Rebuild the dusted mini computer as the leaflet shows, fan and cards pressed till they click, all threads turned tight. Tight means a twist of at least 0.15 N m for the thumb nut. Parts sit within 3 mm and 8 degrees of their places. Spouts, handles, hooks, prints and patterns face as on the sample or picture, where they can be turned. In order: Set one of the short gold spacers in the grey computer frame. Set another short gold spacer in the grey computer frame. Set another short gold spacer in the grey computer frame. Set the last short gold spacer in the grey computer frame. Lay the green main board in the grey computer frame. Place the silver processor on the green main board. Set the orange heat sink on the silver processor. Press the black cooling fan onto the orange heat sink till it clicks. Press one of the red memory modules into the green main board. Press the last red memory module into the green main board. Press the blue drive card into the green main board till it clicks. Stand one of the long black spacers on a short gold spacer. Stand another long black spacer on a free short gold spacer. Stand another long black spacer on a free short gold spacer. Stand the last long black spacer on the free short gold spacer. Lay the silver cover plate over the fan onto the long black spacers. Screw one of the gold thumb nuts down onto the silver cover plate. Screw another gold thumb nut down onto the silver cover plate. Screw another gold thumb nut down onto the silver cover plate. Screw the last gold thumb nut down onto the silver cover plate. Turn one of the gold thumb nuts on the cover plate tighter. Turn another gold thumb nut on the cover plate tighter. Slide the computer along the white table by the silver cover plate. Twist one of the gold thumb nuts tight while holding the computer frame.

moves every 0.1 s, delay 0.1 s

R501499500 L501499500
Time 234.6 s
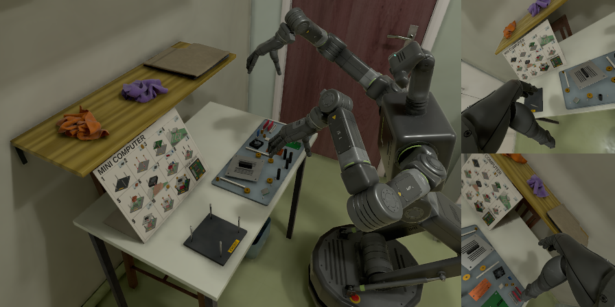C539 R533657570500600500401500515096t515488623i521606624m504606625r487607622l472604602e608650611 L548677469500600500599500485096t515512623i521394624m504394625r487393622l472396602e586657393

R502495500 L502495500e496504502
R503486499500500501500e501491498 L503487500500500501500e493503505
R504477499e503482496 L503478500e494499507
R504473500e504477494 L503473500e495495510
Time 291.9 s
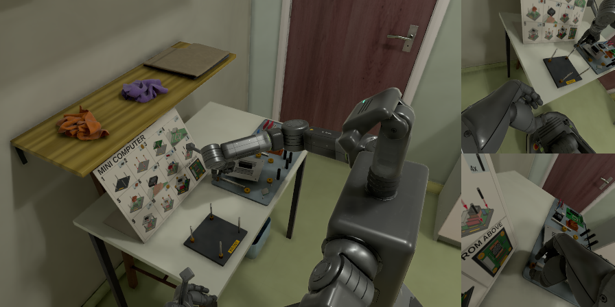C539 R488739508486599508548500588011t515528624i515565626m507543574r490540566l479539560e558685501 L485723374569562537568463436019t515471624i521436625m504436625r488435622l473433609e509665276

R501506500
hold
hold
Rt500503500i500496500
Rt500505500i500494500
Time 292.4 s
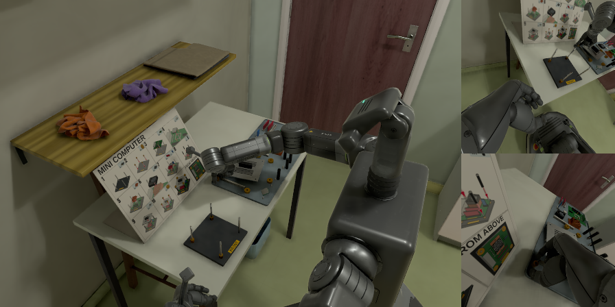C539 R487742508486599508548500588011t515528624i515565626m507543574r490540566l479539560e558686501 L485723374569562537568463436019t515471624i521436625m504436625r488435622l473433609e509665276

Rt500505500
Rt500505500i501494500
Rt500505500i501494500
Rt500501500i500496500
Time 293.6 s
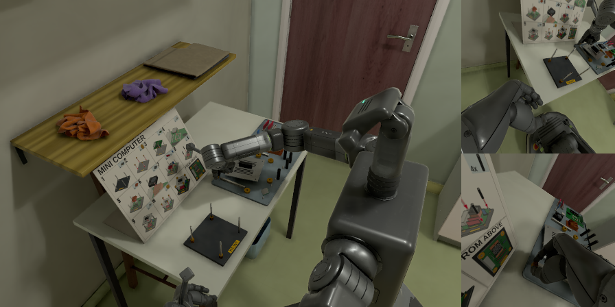C539 R488737508486599508548500588001t515535625i516557626m507544569r490540561l479539555e558684502 L485723374569562537568463436019t515471624i521436625m504436625r488435622l473433609e509665276

Rm500500497r500501498l500501498
R501499500
hold
Rm500501499r500501499l500501499
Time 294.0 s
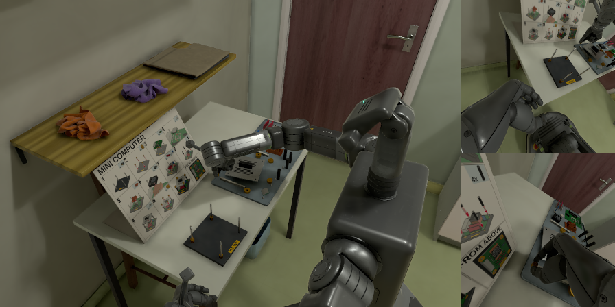C539 R488735508486599508548500588001t515535625i516557626m507544565r490541558l478540553e558684502 L485723374569562537568463436019t515471624i521436625m504436625r488435622l473433609e509665276

hold
R501495499
R502487496500498501500
R505480488500494501500e504486507
R509477478500488500500e505477511
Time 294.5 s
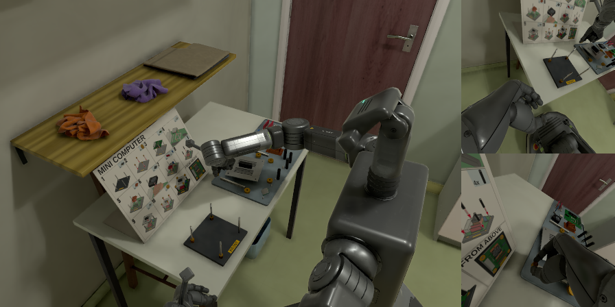C539 R488733507486599507547500588001t515535625i516557626m507545565r490541558l478541552e558683502 L485723374569562537568463436019t515471624i521436625m504436625r488435622l473433609e509665276

R511478469501484500500e505473511
R512482465501482500500e504473509
R512483464500481500500e503472507
R513486463500481500500e501471505
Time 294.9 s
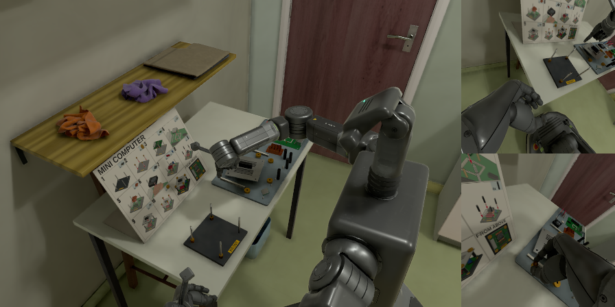C539 R492723493484599505523499597001t515535625i516557626m507545565r490541558l478541552e560669507 L485723374569562537568463436019t515471624i521436625m504436625r488435622l473433609e509665276

R513487464500481500500e499471502
R513488464500480500500e498478499
R512488463500481500500e497486498
R512488463500481500500e495483496
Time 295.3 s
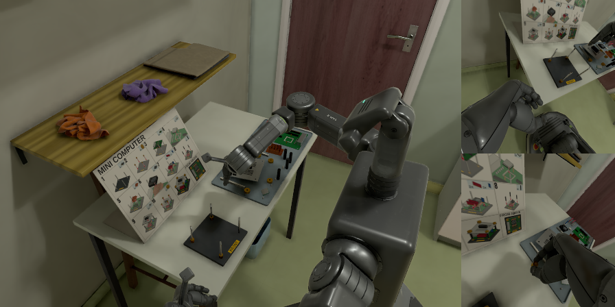C539 R496719479482598502498498600001t515535625i516557626m507545565r490541558l478541552e560661508 L485723374569562537568463436019t515471624i521436625m504436625r488435622l473433609e509665276

R512488463501481500500e494479495
R512488465501481500500e494484494
R512490464500481500500e493490493
R511491464500481500500
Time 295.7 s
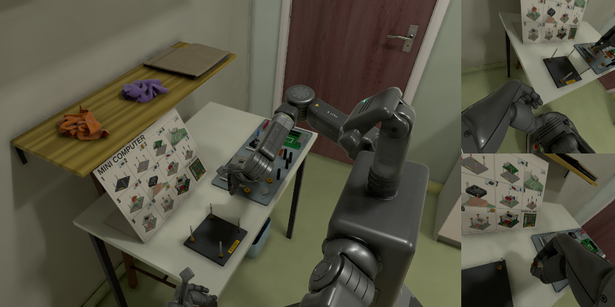C539 R502713461483598498466496594001t515535625i516557626m507545565r490541558l478541552e557653505 L485723374569562537568463436019t515471624i521436625m504436625r488435622l473433609e509665276

R511494465500481500500
R511499467500483500500
R509506473500486500500
R506513484500491500500
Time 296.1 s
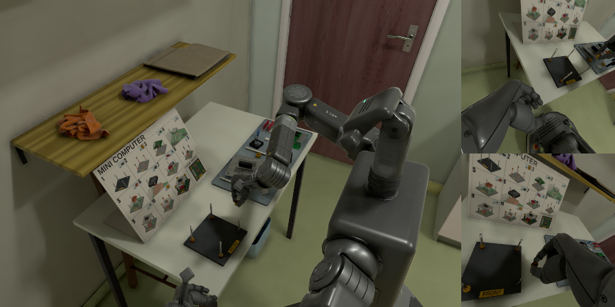C539 R506712447484598494445496583001t515535625i516557626m507545565r490541558l478541552e554652502 L485723374569562537568463436019t515471624i521436625m504436625r488435622l473433609e509665276

R503515494500496500500
R501512499
R501507500
hold
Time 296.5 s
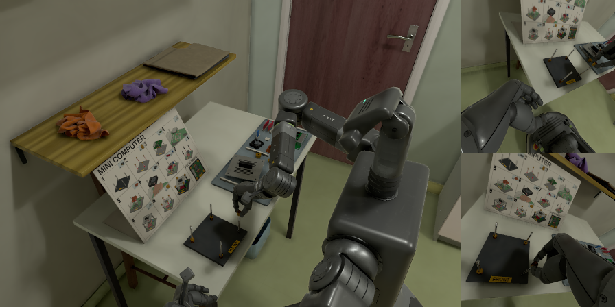C539 R507718443484598493438496578001t515535625i516557626m507545565r490541558l478541552e552656500 L485723374569562537568463436019t515471624i521436625m504436625r488435622l473433609e509665276

hold
R501499501
hold
R501500501
R501502500
R501504499
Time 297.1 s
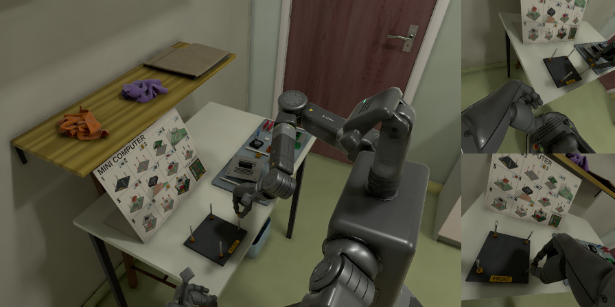C539 R507718443484598493438496578001t515535625i516557626m507545565r490541558l478541552e552656500 L485723374569562537568463436019t515471624i521436625m504436625r488435622l473433609e509665276

R501504500e497499496
R501504500
R501504501
R501503501
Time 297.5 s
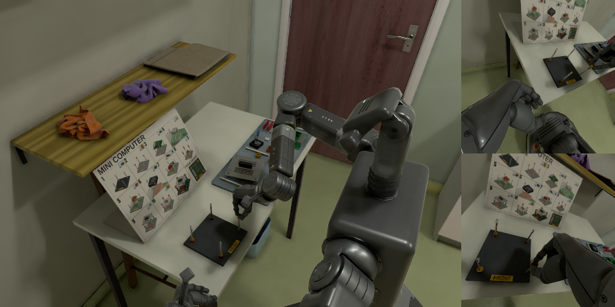C539 R507720442484598493438496579001t515535625i516557626m507545565r490541558l478541552e551657500 L485723374569562537568463436019t515471624i521436625m504436625r488435622l473433609e509665276

hold
hold
hold
R500507500501501499500
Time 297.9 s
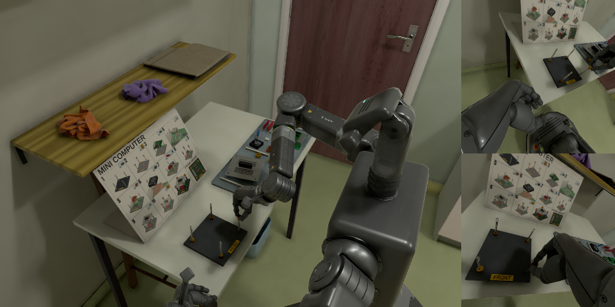C539 R507721442484598493438496579001t515534625i516557626m507545565r490541558l478541552e551657500 L485723374569562537568463436019t515471624i521436625m504436625r488435622l473433609e509665276

R500515500
R501523501
R501527501
R501528501e497516496
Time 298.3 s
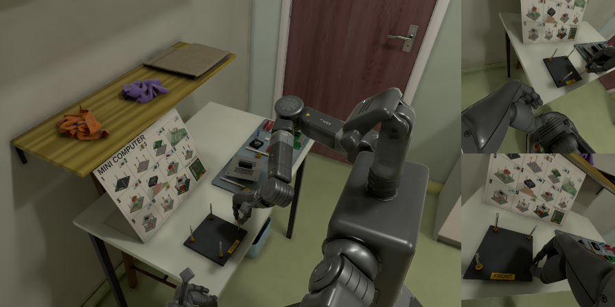C539 R507729442485599494439496579001t515534625i516557626m507545565r490541558l478541552e550663499 L485723374569562537568463436019t515471624i521436625m504436625r488435622l473433609e509665276

R501526500e497514495
R501519500
R501512501t501506498i501494498r500501500
R501506501t500502499i500498499
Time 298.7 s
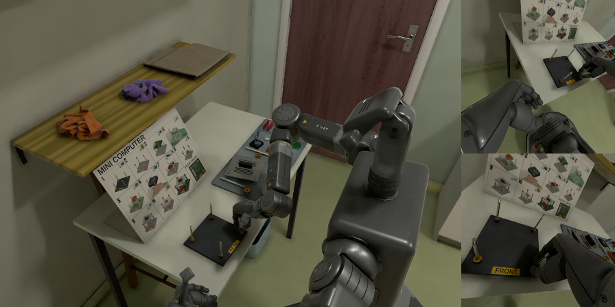C539 R507738442485599494439496579001t515534625i516557626m507545565r490541558l478541552e549668497 L485723374569562537568463436019t515471624i521436625m504436625r488435622l473433609e509665276

Rt500499500i500501500r500499500
Rt500499500i500501500r500499500
Rt500498500i500502500
Rt500497500i500502500
Rt500494500i499507499m500500501r500500501l500500501
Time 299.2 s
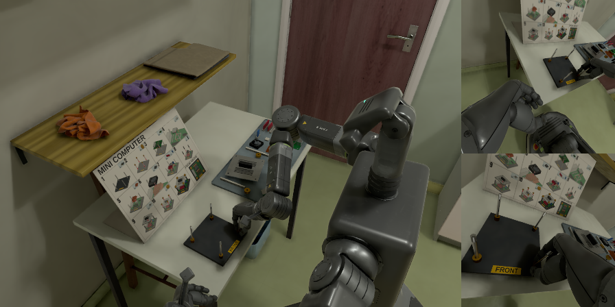C539 R507740442485599494439496579004t515533624i516559626m507545565r490541558l478541552e549669497 L485723374569562537568463436019t515471624i521436625m504436625r488435622l473433609e509665276

Rt500493500m500501503r500500503l501498503
Rt500493500i500504499m500499507r500499503l501498506
Ri500501500
Ri500499500m499500502r500500502
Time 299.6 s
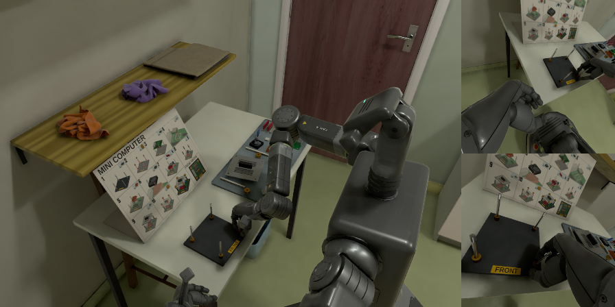C539 R507740442485599494439496579012t515528624i515565625m507545568r490541560l479539555e549669497 L485723374569562537568463436019t515471624i521436625m504436625r488435622l473433609e509665276

Rm499500502r500500502l500500502
Rr500500502
Rt500499500m500499503r500500502
Rt499500501m500500502r500500502
Rr500500502
Rr500500502l500500501
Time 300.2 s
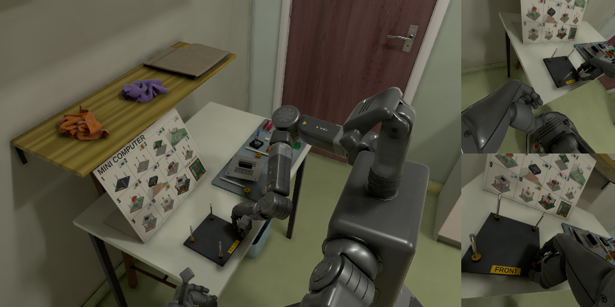C539 R507740442485599494439496579013t515526624i515564625m506543574r490540564l479539559e549669497 L485723374569562537568463436019t515471624i521436625m504436625r488435622l473433609e509665276

R501498500t499500500
R501491500t499500500
R500481501t500501500
R500470501t501503500e500481502
R501464501e501477502
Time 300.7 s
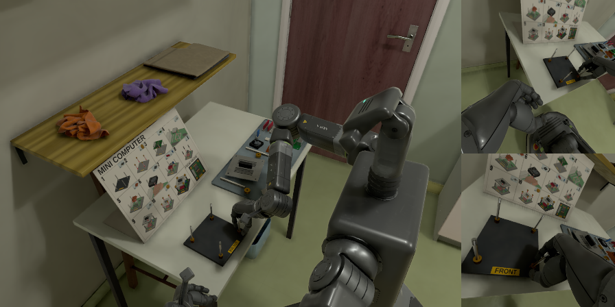C539 R507735442485599494439496579012t515527625i515564625m506544574r490540566l478539560e549664498 L485723374569562537568463436019t515471624i521436625m504436625r488435622l473433609e509665276

R501462500e502477502
R501466500e502479501
R501475500
R501483501
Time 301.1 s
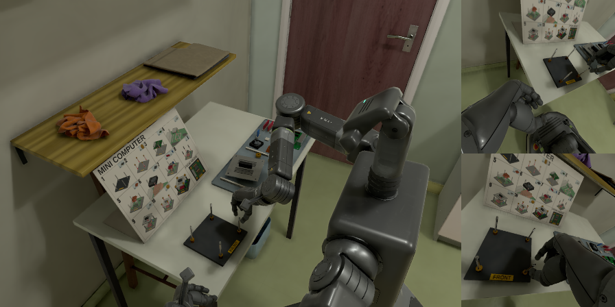C539 R507720442485599494439495579009t515529625i515564625m506544574r490540566l478539560e550656499 L485723374569562537568463436019t515471624i521436625m504436625r488435622l473433609e509665276

hold
hold
hold
hold
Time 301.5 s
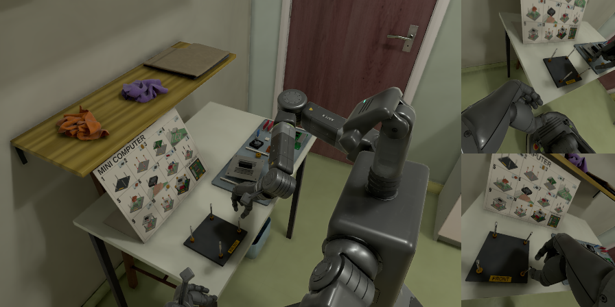C539 R507717442485599494439496579009t515529625i515564625m506544574r490540566l478539560e551655500 L485723374569562537568463436019t515471624i521436625m504436625r488435622l473433609e509665276

R501499500
hold
Rt500498500i500503501m500500502
Rt499488502i500515503m499502516
Rt499473501i502526502m498520539
Rt500465499i504531499m499543546
Rt501470497i508525497m500552532
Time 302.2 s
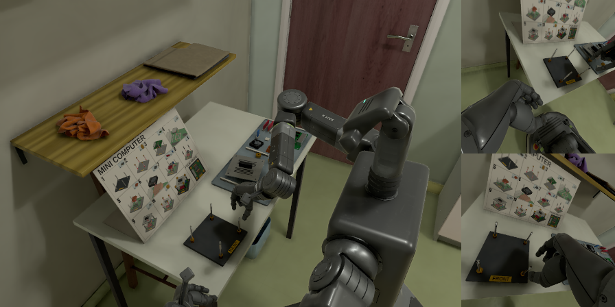C539 R507717442485599494439496579031t514517626i516579628m505546594r490540566l478539560e551655499 L485723374569562537568463436019t515471624i521436625m504436625r488435622l473433609e509665276

Ri507516497m502540513
Rt500493498i504507498m502524501
hold
Rt500502501i500499501m500502499
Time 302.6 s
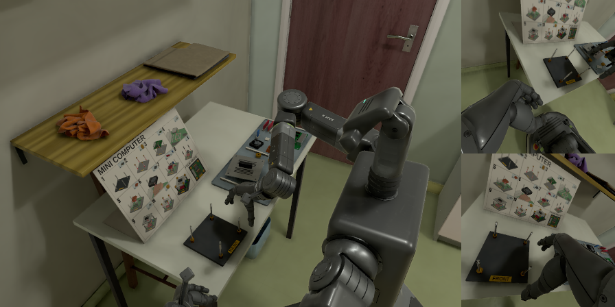C539 R507717442485599494439496579096t515488623i524606624m506603626r490540566l478539560e551655499 L485723374569562537568463436019t515471624i521436625m504436625r488435622l473433609e509665276

R502496504t500511501i500490501m500493499
R505490509t500516501i500488501m500488500
R511488518500498499500t500513500i500487500m500488500
R517490529500497499500t500511500i500488500m500487500
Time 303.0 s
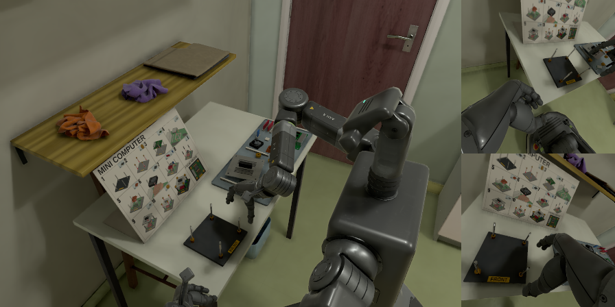C539 R509715445485599494439496579079t515501624i524595625m506596625r490540566l478539560e555653503 L485723374569562537568463436019t515471624i521436625m504436625r488435622l473433609e509665276

R522494539500497499500t500513500i500488500m500488500e545492532
R526497545501496498500t500514500i500488500m500488500e556493535
R528499547501495498500t500512500i500488500m500488500e564498531
R528502547501496498500t500510500i500489500m500488500e570502528
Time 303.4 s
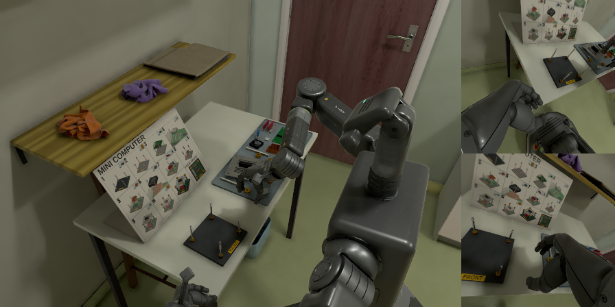C539 R518713462488599494434497575049t515516624i524579625m506580625r490540566l478539560e578651517 L485723374569562537568463436019t515471624i521436625m504436625r488435622l473433609e509665276

R528503549501496498500t500501500i500499500m500499500l501500499e576505521
R527503548500496498500t500505499i500497499m500498499r500500497l501500497e578507513
R527503548500496498500t500502500i500497500m500497500r499500500l501500500
R527505548501495498500t500501500i500497500m500498500
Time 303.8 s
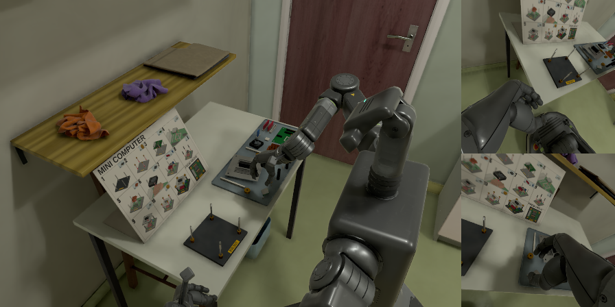C539 R529714480491599494430498571038t515521624i524573625m506575625r490540565l479539559e603653523 L485723374569563537568463436019t515471624i521436625m504436625r488435622l473433609e509664276

R527505547501495498500t500504500i500496500m500496500r500501499l500501499
R528505549501496498500t500499500i500499500m500500501r500500501l500500501
R527505548501496498500t500504500i500498500m500498500r501500500l500500499
R526505548501496498500t500499500i500501500r500500502l500500501
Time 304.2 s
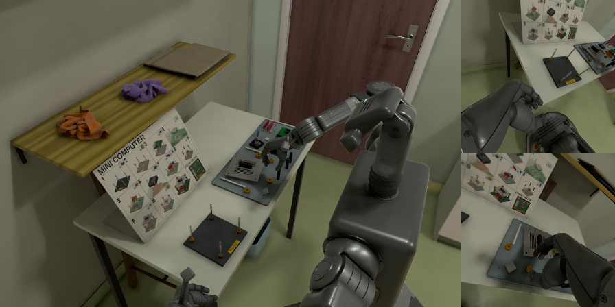C539 R541716500494600494425500566030t515525624i524569625m506570625r490541565l479539558e634658520 L485723374569562537568463436019t515471624i521436625m504436625r488435622l473433609e509665276

R527505548500496498500m500499500r500500501
R527505548500495498500l500500501
R526505548501495498500e526508483
R525505546501496498500e518508486
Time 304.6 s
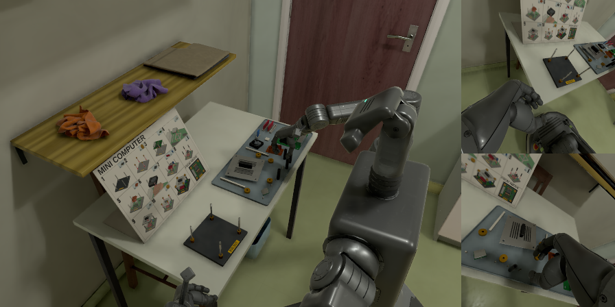C539 R554719523498600494421502561031t515524624i524569625m506570625r490540566l479539560e654663510 L485723374569563537568463436019t515471624i521436625m504436625r488435622l473433609e509665276

R525506546501496497500e513507490
R525506546501495498500
R525507545501495498500
R525507544501496498500
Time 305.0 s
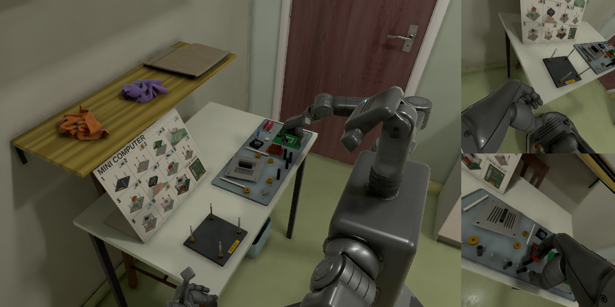C539 R565721543501600494417504555031t515524624i524570625m506570625r490540566l479539560e659665507 L485723374569563537568463436019t515471624i521436625m504436625r488435622l473433609e509665276

R524508544501496498500
R523509543501496498500
R521511540501496498500
R520514537502496498500
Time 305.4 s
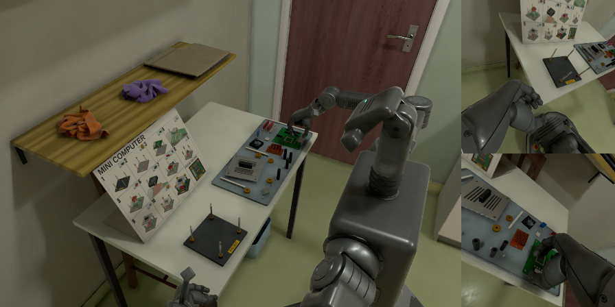C539 R575725560503600495414506551031t515524624i524570625m506570625r490540566l479539560e657664508 L485723374569563537568463436019t515471624i521436625m504436625r488435622l473433609e509665276

R515516527
R509517515501499499500
R503515507
R500511502
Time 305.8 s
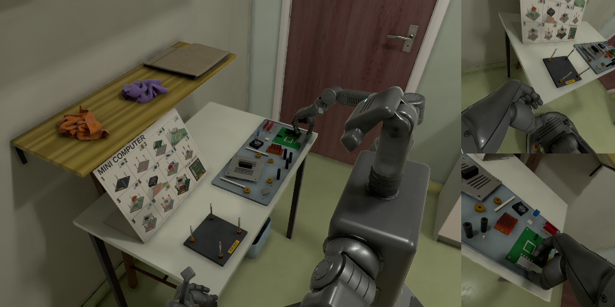C539 R582733572506600496413507548031t515524624i524570625m506570625r490540566l479539560e653663511 L485723374569563537568463436019t515471624i521436625m504436625r488435622l473433609e509665276

R499505500
R500502499
hold
hold
